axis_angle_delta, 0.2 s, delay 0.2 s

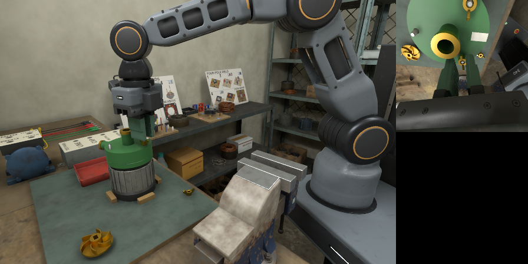R 532 -117 1090, 1 0 -100, -76 -65 -1, 15. Base. Camera 546 368 1259, -26 -90 -34, -96 29 -2

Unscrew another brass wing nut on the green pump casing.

position: -0.1 0.0 0.2; rotation: 0.01 0.00 -1.00 54.3
base: 0.0 0.0 0.0
